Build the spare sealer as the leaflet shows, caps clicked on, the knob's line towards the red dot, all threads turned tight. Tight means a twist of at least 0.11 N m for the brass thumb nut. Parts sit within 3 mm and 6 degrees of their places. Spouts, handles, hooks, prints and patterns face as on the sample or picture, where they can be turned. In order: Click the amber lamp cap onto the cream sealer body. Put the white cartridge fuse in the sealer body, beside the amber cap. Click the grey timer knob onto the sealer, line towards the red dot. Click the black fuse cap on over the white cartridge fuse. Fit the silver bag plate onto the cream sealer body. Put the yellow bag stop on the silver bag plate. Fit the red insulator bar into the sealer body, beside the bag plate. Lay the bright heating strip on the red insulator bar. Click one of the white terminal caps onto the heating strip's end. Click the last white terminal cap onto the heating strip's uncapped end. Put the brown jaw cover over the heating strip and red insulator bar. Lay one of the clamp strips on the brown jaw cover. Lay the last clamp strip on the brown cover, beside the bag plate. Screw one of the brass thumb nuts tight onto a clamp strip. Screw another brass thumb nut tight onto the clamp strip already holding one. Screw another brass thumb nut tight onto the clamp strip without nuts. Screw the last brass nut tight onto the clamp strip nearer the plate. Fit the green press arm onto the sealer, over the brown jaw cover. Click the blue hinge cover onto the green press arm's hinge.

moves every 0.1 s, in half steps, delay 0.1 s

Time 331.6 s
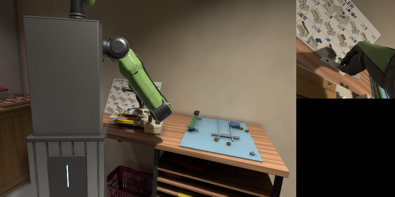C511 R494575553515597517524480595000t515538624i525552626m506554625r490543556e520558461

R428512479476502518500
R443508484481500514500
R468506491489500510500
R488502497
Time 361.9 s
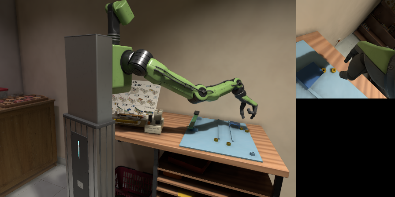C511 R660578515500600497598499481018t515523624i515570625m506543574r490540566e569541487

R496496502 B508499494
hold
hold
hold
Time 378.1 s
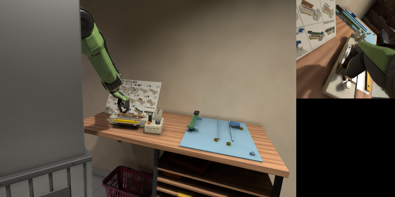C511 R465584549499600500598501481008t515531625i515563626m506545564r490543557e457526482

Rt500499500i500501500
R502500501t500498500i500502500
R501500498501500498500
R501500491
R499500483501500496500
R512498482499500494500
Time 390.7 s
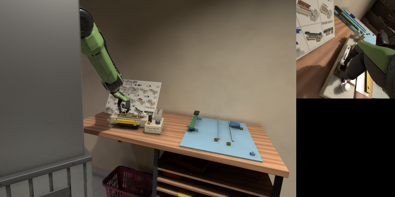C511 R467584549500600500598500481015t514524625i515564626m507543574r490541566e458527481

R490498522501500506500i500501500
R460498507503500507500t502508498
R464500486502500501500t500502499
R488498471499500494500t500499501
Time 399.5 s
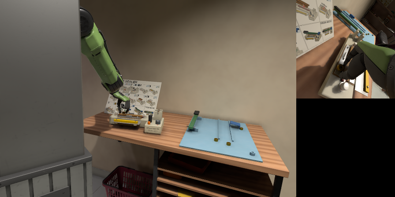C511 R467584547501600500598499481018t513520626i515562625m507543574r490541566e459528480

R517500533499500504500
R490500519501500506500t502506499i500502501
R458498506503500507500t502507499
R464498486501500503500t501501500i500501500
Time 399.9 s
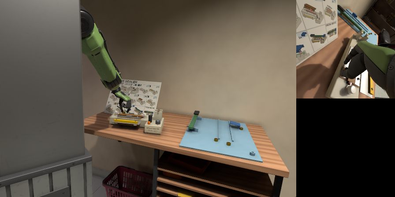C511 R466585552497600501598503481010t515529624i515565626m507543574r490541566e456524484

R490498472498500496500t500499500
R494502465497500493500t499498500
R488500468i499493499
R497500479499500497500
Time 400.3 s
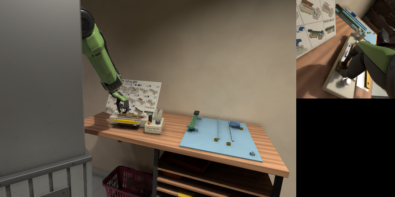C511 R463585547499600500598501481012t515529624i515569626m507543574r490541566e457527481

R513500487499500494500i499494499
R514500490498502496500i499494498
hold
hold
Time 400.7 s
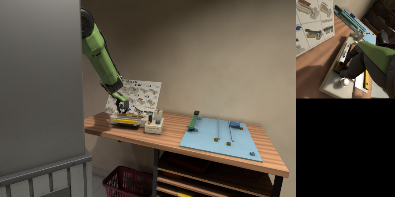C511 R464585546501600501598499481011t515527624i516562625m507543574r490541566e459529479

Ri498500500
R502498494498498499500t501501500i498503500
R504498498496486499500i498504500
R507496504494474501500
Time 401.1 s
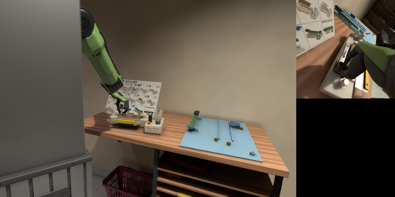C511 R465585546501600500599499483011t515526625i515562624m507543574r490541566e459528479

R510498511494464501500i499504501
R510500511494460501500
R506504509496462499500i500501501
R502506504496470499500
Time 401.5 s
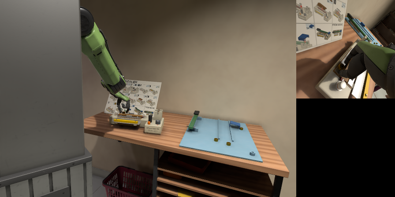C511 R466584548501600496600499508013t516527625i515567625m507543574r490541566e462529477

Rt499500500
R498502499
R498502499500498500500
Rt498499500
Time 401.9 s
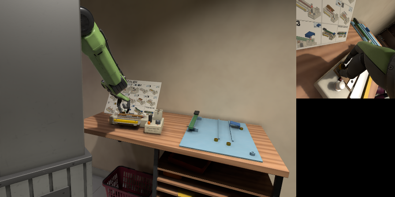C511 R466585548502600495598499518012t516528624i515567626m507543574r490541566e464529475

R501500498500500500500t497499500
Rt498503500i501494500
Rt498504500
Rt499500500i501493500
Ri500493500
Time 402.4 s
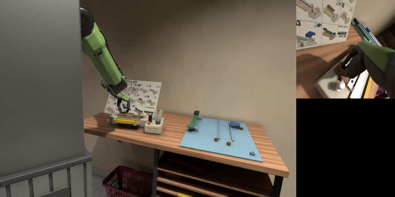C511 R466585548502600495598499518009t516529625i516563626m507543574r490541566e464529475

Rt499502499i500497499
Rt500516495i502485494m500500499r500500499
R498500499t502530489i505475488m500500497r500500497
Rt501525491i504479490
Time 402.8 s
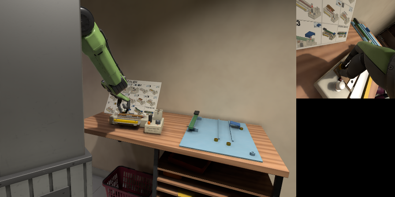C511 R466585548502600495598499518007t516529624i516559625m507543574r490541566e464529475

Rt500518495i503485494m500500497r500500497
Rm500500497r500500497
Rm500500497
Rm500500497r500500497
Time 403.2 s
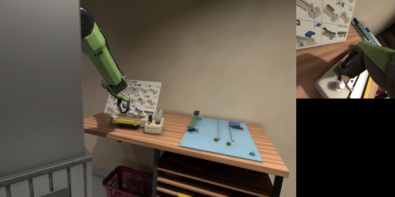C511 R466585548502600495598499518005t517531624i516559625m507544570r490541562e464529475

Rt500521493i503480492m500500497
R500500500502506501500t501524491i504477490m500500497r500501497
R500500500504514501500t502528489i505473488m500500497
R500498500504518501500t502526490i505475489m500500497r500501498
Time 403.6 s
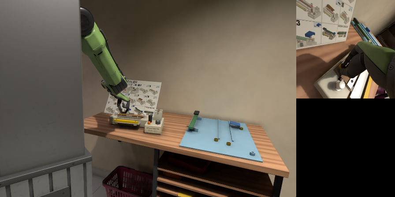C511 R466585548501600495599499517005t516531624i516559625m507544566r490541558e464529475

R500498500504518501500t501518494i503483494r500501498
R500500500504518501500t502517494i503484494m500501498
R501500498504518501500r500501499
R501498498503518499500t504517495
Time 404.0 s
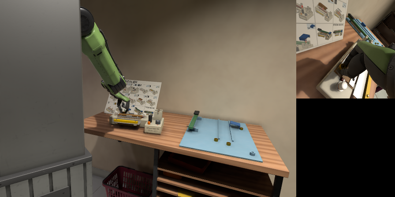C511 R466585548500600498600500504005t514531624i516559625m507544563r490542556e463529477

R501498498502518501500
R500500500500518500500
R500500500500518500500
R500500500500518500500
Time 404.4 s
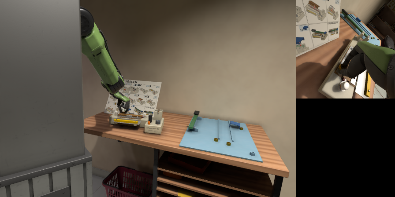C511 R466585548500600500600500491006t514531624i516559625m507545562r490543555e460528479

R500500500500518500500t505518494i502485494
R500500500500518500500
R503498499500518500500t505520493i502483493
R503498499500518500500t505524491i504480491
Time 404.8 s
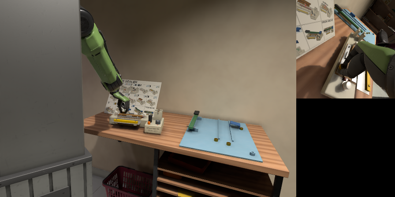C511 R466585548500600500598500478006t515531624i516559625m507545562r490543555e457527482

R503500499500518500500t506528489i505477489
R503500499500518500500t506531487i505474488
R502498501500518500500t507534484i505471485
R502498501498518499500t508537482i507468483
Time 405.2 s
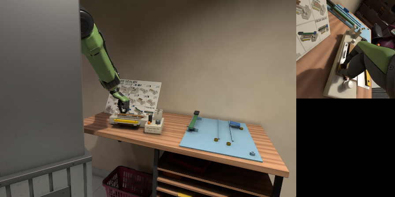C511 R466585548500600500594500466005t515531624i516558625m507545562r490543555e454525484

R504498501498518499500
R504498501500518500500
R504498501500518500500
R504498501500518500500
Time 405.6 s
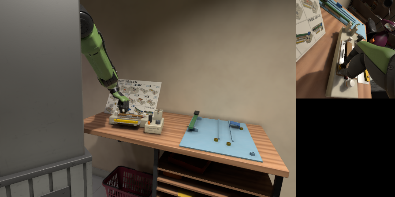C511 R465585548500600499589499454005t515532624i516558625m507545562r490543555e451522488

R506498502497518501500
R506498502499518502500
R504498501500518500500
R506498499
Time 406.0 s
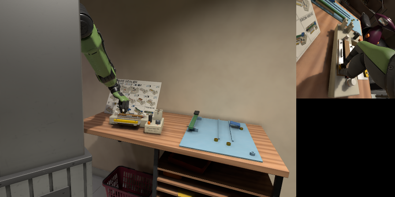C511 R465585548499600497583499444005t515532624i516558625m507545562r490543555e448517492

hold
R506498499500502500500
hold
hold
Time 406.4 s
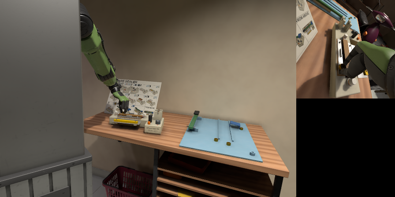C511 R465585548500600498580499440005t514532624i516558625m507545562r490543555e447516493

Rt507529488i505475488
Rt502510497i501491497
Rt500499500i500501500
Rt500498500i500502500
Rt501498500i500504500
R503500499t501498499i500505500
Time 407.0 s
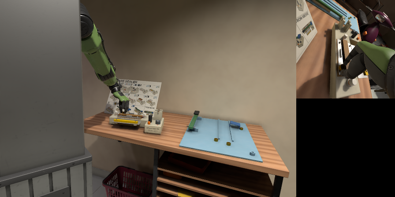C511 R466585548499600498579499439009t514528625i516559625m507545562r490543555e447516494

Ri499507500m500499505r500498505
Ri499508501m500499504r500499505
Rt502501500i499508501m499499509r500499505
Ri498508501r500499506
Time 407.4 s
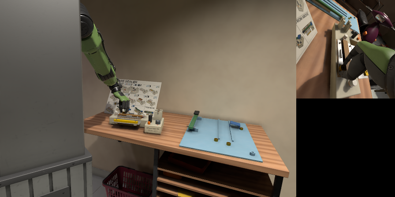C511 R466585548499600498579499439013t514525624i516563624m507544566r490541559e447515494

R499500497500496500500t502501501i498508501
R501500498501476498500t501502501i498508502m500500502r500499504
R502500497503456499500t500501500i498508501m500500502
R501498496503444499500i498506501
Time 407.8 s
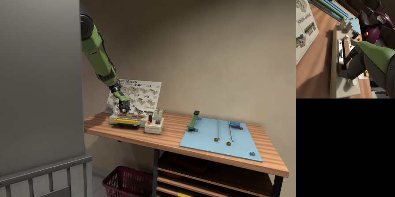C511 R466585548500600498583499444014t516526625i515567625m506543572r490540565e449518492

R501498496502442501500i499503500
R500500500500440500500t499501500i500498500
R499502502497440501500i501495500
R499502502493442500500t499502500i501495500
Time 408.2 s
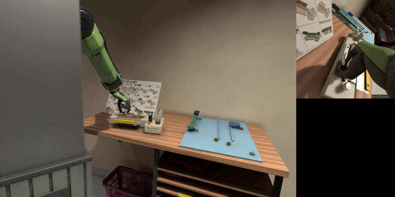C511 R466585548500600500598500482017t516526624i514572626m506543574r490540566e458527481

R498502503491446499500
R498502503494466498500
Rt499500500
R498502499500498500500
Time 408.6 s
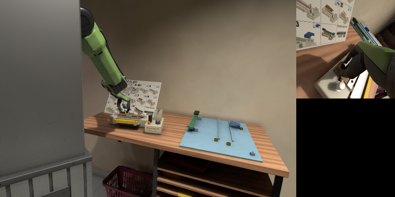C511 R466585548502600495598499518013t516527624i515568626m506543574r490540566e464529475

Rt498499500
Rt498503500i500494500
Rt498504500i500493499
Rt499501500i501492499
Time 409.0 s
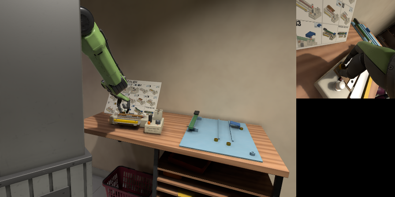C511 R466585548502600495598499519010t516529624i515565626m506543574r490540566e465529475

Rt499498500i501493500
Rt499506498i501494498
Rt500521493i503481492m500500498r500501498
Rt503535485i506470484m500500497r500500497
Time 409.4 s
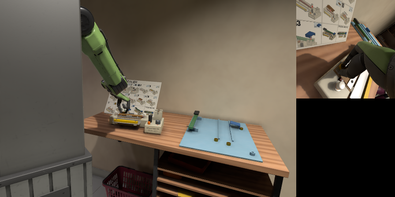C511 R466585548502600495598499518007t516529624i516560626m506543574r490540566e465529475

Rt502530488i505475488m500500497r500500497
Ri505474488m500500497r500500497
Rt502532486i506471485m500500497r500500497
Rt503535483i507468482m500500497r500500497
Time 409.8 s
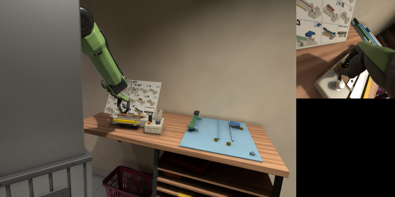C511 R466585548502600495598499518004t517532624i516559625m506544570r490541562e465529475

Rm500500497r500500497
R501498503500502500500m500500497r500501497
R501498503502508501500m500500497
R502498501504514501500
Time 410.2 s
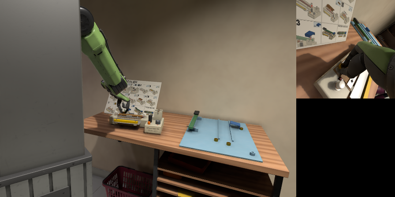C511 R466585548502600495598499517004t517532624i516559625m506544566r490541558e464529475

R500498500504516501500m500501497r500501498
R500498500504518501500
R502498501504518501500
R502498501504518501500t505531486i506471485r500501499
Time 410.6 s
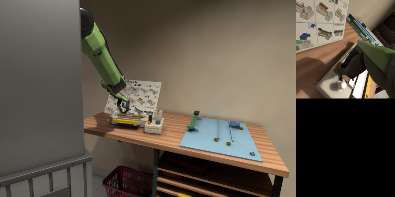C511 R466585548501600498600500506004t515532624i516558625m506545563r490542556e463529476

R502498501503518499500t506535484i507469483
R502498501502518501500t507535483
R502498501502518501500
R502498501502518501500
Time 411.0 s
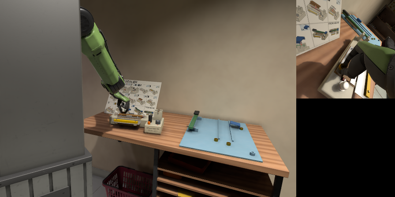C511 R466585548500600500600500493004t513532624i516558625m506545563r490543555e461529478

R502498501500520500500
R502498501500520500500
R502498501500518500500
R502498501500518500500t510535483
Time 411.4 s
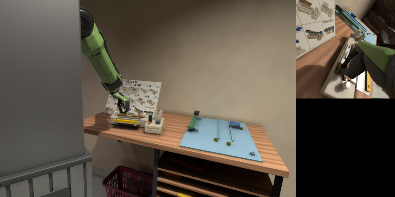C511 R466585548500600500598500480004t513533624i516558625m506545563r490543555e458527481

R502498501500518500500
R502498501500518500500
R503498502500520500500
R503498502500520500500
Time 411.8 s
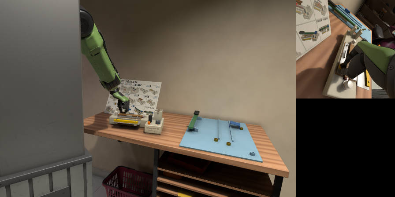C511 R466585548500600500595500468004t514532624i516558625m506545563r490543555e455526483

R504498501500518500500
R504498501500518500500
hold
hold
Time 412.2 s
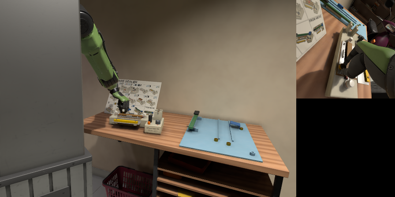C511 R465585548500600499590499457004t514532624i516558624m506545563r490543555e452523487

hold
Rt505519494i503484494
Rt500501500i500500501
R504498501500502500500t500499500i500501500
R504500501t500498499i499502499
Rt501498499i500503499
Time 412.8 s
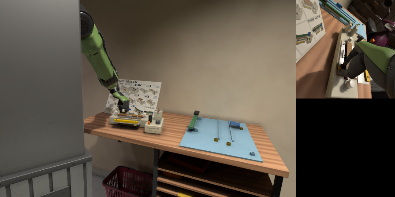C511 R466585548500600499590499456008t513529624i516560625m506545563r490543555e452522487

Rt501496500i499506500m500500502r500499503
Rt502497500i499506501m500497504r500498506
Rt503498501m500499507r500497507
Rt502500500i500503500m500500504r500498506
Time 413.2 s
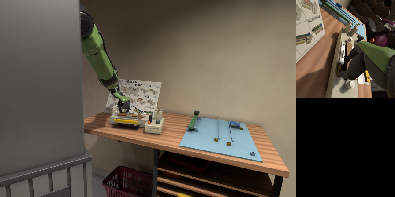C511 R466585548500600499590499455014t514525624i515566625m507543566r490541559e452522487

Ri500502500m500500503r500499505
Rt500501500m500500502r500500503
Rm500500502
Rm500500502
R498488499498498499500t500498500i500503500m500500502r500500501
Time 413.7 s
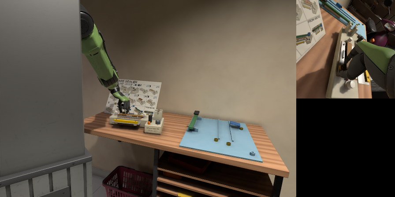C511 R466585548500600499590499455015t515525624i515568625m507543571r490540565e452522488

R496466499i500504500m500500502
R482452510496486502500m500500502
R459452526497468512500i500501500m500501502
R440458537498454518500i500499500
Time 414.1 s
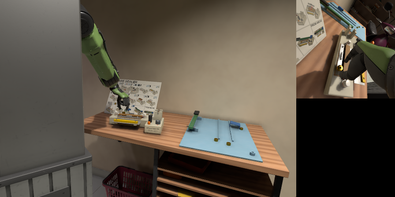C511 R464578549499600497592500462019t515523624i515571625m507543573r490540566e453522487

R432462542500448519500
R432464542501446517500
R432464542501446517500
R429464542502446516500
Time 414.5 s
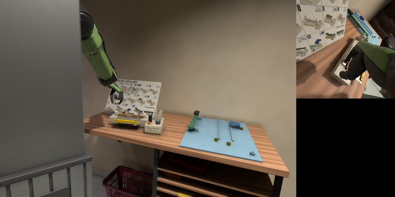C511 R450570557488599494599512498019t515523624i515570625m507544574r490540566e451522488

R427464543503446514500
R427464543504446512500
R427462543502446511500
R425462542503444509500
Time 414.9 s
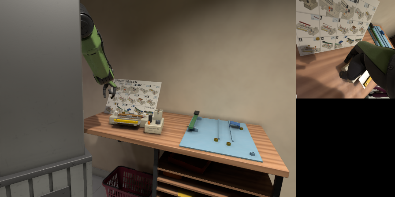C511 R435563566481598490591521536019t515523624i515570625m507544574r490540566e445520491

R423462540504444508500
R421464539506444506500
R421462539507444504500
R421460537508444503500
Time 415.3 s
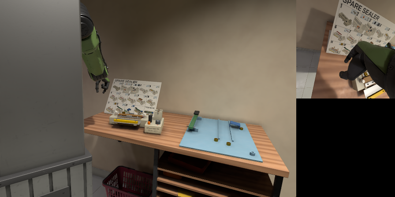C511 R420555574482597485568524569019t515523624i515570625m507544574r490540566e437516494

R418460537511444502500
R416460536512446500500
R418460534511446498500
R416460533512446496500
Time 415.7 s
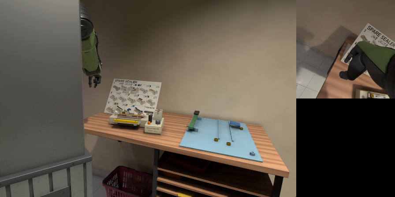C511 R403547582487598485536518592019t515523624i515570625m507544574r490540566e428510497

R413460534513446494500
R415462531516448494500
R420462527516450494500
R432468520514458493500
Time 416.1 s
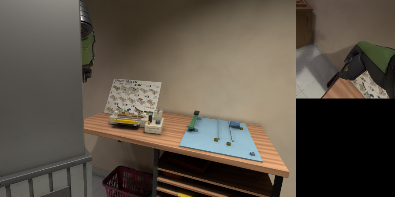C511 R387539589496600492499508600019t515523624i515570625m507544574r490540566e418501500

R444472516512468493500
R463484509508478496500
R482492505
R496498502
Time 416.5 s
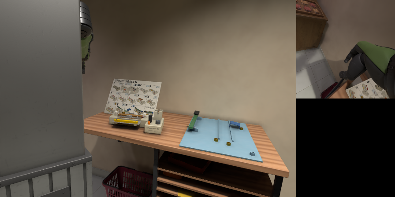C511 R377534592502600499478502598019t515523624i515570625m507544574r490540566e411492502

hold
hold
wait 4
B500500497
R498500499 B501500489
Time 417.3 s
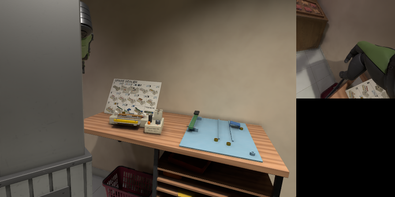C511 R377534592501600499478502598019t515523624i515570625m507544574r490540566e411491502

B503500476
R502500501 B505500462
B507500450
R505500503 B508500440
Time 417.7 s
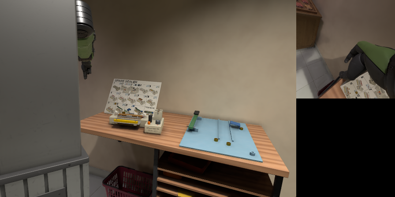C511 R392534595501600499486502599019t515523624i515570625m507544574r490540566e417492503

B508499432
B509499426
R501498498 B510499422
B510499420
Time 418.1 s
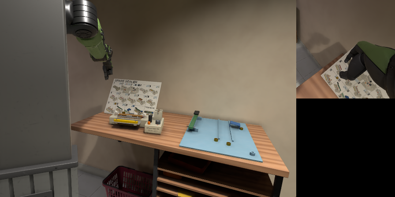C511 R433534598501600498506502600019t515523624i515570625m507544574r490540566e438491503

B510499419
B510499422
B510499427
B508499434
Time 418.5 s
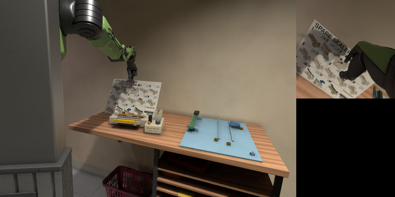C511 R479534592501600498528502596019t515523624i515570625m507544574r490540566e462491498

B507499442
B506500452
R498498499 B505500464
R497500501 B503500477
